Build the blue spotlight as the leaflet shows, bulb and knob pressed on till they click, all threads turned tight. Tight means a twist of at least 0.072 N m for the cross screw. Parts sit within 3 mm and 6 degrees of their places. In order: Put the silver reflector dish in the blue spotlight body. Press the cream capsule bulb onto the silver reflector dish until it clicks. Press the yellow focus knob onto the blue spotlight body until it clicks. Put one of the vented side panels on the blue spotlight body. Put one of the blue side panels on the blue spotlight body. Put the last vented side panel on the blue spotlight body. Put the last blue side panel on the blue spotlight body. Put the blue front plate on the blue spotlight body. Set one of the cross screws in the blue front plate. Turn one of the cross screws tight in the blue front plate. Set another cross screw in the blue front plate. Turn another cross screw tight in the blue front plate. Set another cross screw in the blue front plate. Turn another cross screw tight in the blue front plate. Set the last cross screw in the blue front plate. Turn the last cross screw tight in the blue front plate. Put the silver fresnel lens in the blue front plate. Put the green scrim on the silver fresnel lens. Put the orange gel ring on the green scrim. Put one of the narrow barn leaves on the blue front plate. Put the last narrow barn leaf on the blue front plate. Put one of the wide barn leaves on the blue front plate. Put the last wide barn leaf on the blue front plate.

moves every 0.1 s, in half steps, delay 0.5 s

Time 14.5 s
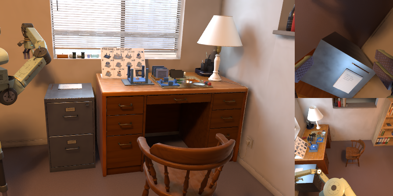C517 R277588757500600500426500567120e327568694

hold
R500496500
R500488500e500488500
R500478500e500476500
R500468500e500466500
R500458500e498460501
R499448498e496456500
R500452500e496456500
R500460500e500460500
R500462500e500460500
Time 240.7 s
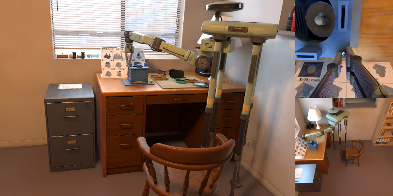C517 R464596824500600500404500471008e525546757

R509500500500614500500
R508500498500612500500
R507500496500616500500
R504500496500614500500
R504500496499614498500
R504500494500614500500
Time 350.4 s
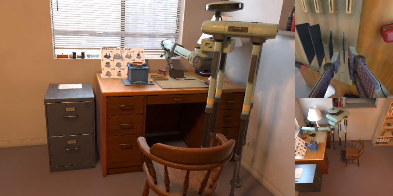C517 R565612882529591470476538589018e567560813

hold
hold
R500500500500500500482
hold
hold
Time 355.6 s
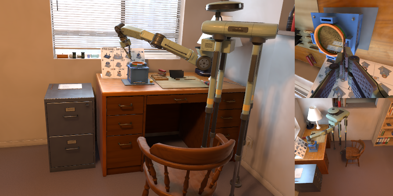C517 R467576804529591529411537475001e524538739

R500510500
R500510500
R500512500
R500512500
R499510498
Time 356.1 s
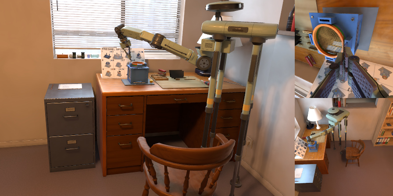C517 R467579804530591529411537475001e524538738

R500510500
R500510500
hold
R500504500500500500500
hold
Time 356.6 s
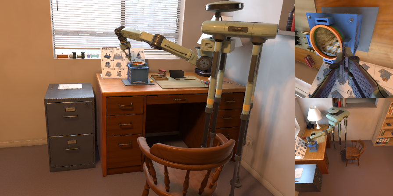C517 R467582804530591529411537475001e523539737

hold
R500500500
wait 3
R500500500500500500516
hold
hold
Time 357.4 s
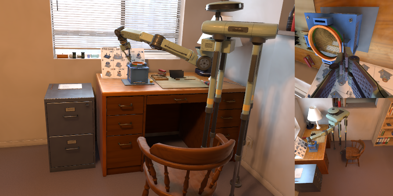C517 R467583804530591530411537475001e523539736

hold
hold
hold
hold
hold
R496490497
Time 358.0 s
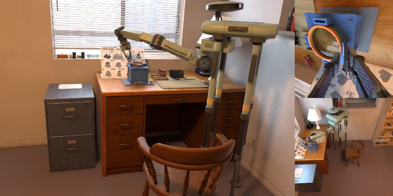C517 R467583804530591530411537475021e523539736

R494480492
R491474491
R491474491
R491474491
R491474491
R491472491
R495472494
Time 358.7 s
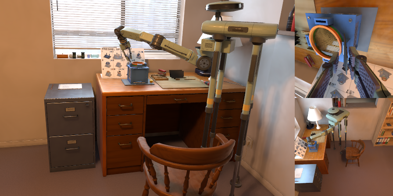C517 R466581803530591530411537475022e523539737

R507468505500504500500
R524466521500508500496
R550476537499514503500
R570492550498522505500
R580508551498528505500
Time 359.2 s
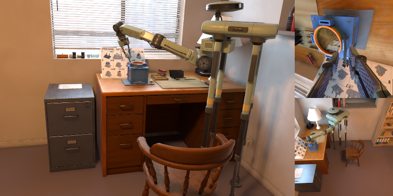C517 R463573800529591530411537475022e524539743

R584520556499530503500
R584530556499532503500
R584534556499534503500
R581536553501534502500e495512512
R579538554500534500500e492520520
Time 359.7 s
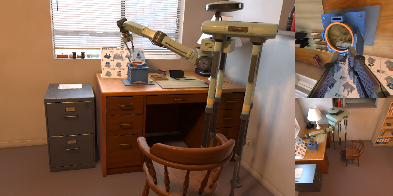C517 R473567807531592526408535484018e526533742

R580540556500536500500e496518531
R581538558500536500500
R580538556500536500500
R579538554500536500500
R576538553500536500500
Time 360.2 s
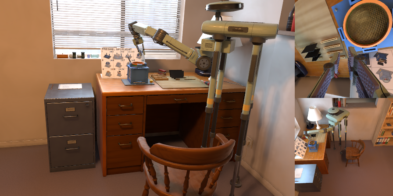C517 R496574823534593515406532513018e527531741

R572536553500536500500
R570532554500536500500
R572532553499536498500
R569532552499536498500
R569532552499536498500
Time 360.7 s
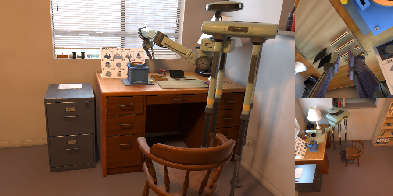C517 R517585838536593502416532544018e527535753

R567530551499536498500
R567528551499536498500
R568530551498536496500e551520578
R566530547498534496500
R567536540499532498500
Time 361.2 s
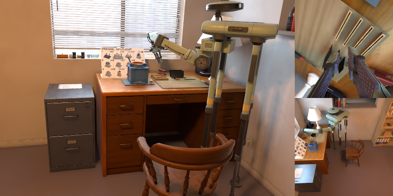C517 R537594853536593489436533569018e531541771

R565542532499526498500
R553542520497516499500
R536534509
R519520502
R504504500502500499500
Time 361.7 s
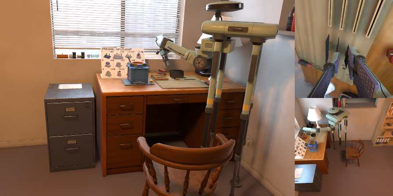C517 R555603867532591475464536586018e544548792

hold
hold
R505520493
R512538485
R514544484
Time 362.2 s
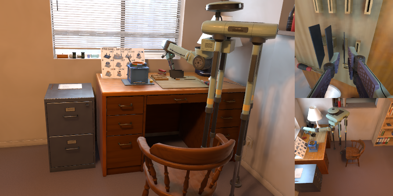C517 R568612872529591469476538589018e550554800

R511538486
R507524492
hold
hold
R500500500500500500482
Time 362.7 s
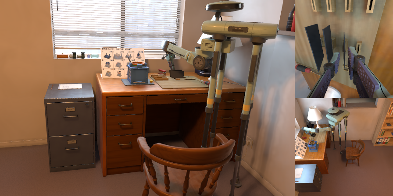C517 R569616870530591470477537590018e548555798

hold
hold
hold
hold
hold
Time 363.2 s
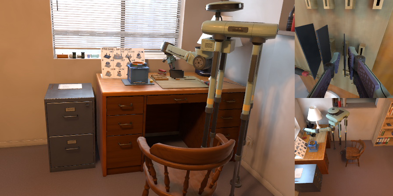C517 R570621868530591470476537590018e546556797

hold
hold
hold
hold
R500484500
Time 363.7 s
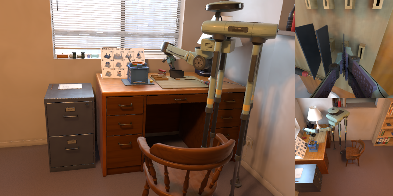C517 R570621868530591470476537590001e546556797

R500470500
R500464500
R496466500500502500500
R479458504500512500500
R461450506503526501500
R441442499505540502500
R423436485508552503500
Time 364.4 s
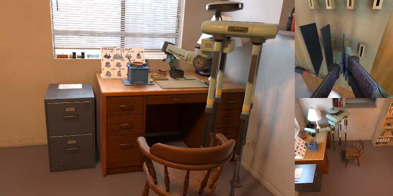C517 R570618868530591470476537590001e546555797

R415438469508558503500
R413442457506560504500
R417448448504558504500
R418448441502558504500
R422452434499556503500
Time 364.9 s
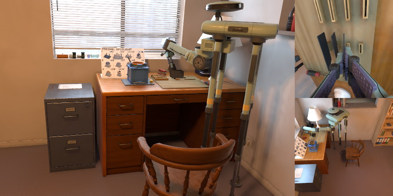C517 R562606869523592467493535593001e549550798

R423456427499556503500
R425460424497556504500
R429464422495554503500
R432466418495550503500
R432470415493548504500
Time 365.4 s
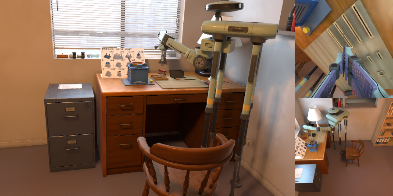C517 R539590856502594466543530585001e543539787

R433476417493544504500
R440484425492536502500
R451494439494526501500
R466502459496514500500
R481504480496506502500
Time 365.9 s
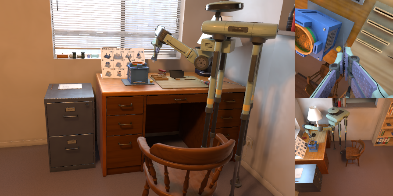C517 R520579835482593468578533553001e535529765

R495504494498502501500
hold
hold
hold
R499504503
